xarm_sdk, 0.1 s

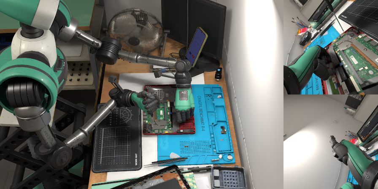R 492 -77 224, 94 8 34, 4 -99 11, 0, tips 54 100 77, 23 46 56, 5 45 53, -12 42 47, -29 41 43. L 555 -10 10, 0 1 -100, 6 100 1, 1, tips 18 -35 106, 18 -59 108, 7 -43 74, -10 -40 65, -21 -39 59. Base. Camera 439 -1183 1246, -2 73 -68, 100 -3 -6
right.set_servo_cartesian([492.0, -76.6, 223.6, 18.4, -68.8, 165.2])
right.set_gripper_position(0)
right.move_thumb(53.7, 99.7, 77.5)
right.move_index(22.5, 46.4, 56.2)
right.move_middle(5.2, 44.7, 52.9)
right.move_ring(-12.4, 42.0, 46.8)
right.move_little(-29.2, 40.6, 43.5)
left.set_servo_cartesian([555.2, -9.9, 10.1, 179.3, -0.3, 176.6])
left.set_gripper_position(7)
left.move_thumb(17.8, -35.3, 106.1)
left.move_index(18.3, -58.7, 108.0)
left.move_middle(6.5, -43.5, 74.2)
left.move_ring(-9.7, -39.8, 65.5)
left.move_little(-21.2, -39.0, 59.2)
base.move(0.0, 0.0, 0.0)

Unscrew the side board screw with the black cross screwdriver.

right.set_servo_cartesian([493.4, -85.7, 224.3, 18.4, -68.8, 154.2])
right.move_thumb(54.6, 99.6, 77.3)
right.move_index(22.9, 47.9, 55.2)
right.move_middle(5.1, 46.9, 51.6)
right.move_ring(-12.6, 43.4, 46.9)
right.move_little(-28.8, 41.7, 43.1)
left.set_servo_cartesian([555.0, -8.9, 3.9, 178.9, -0.5, 176.7])
left.set_gripper_position(22)
left.move_index(17.3, -62.8, 111.5)
left.move_middle(6.5, -43.9, 74.8)
left.move_ring(-9.7, -39.8, 65.6)
left.move_little(-20.7, -38.4, 58.6)
base.move(-0.2, 0.0, 0.0)
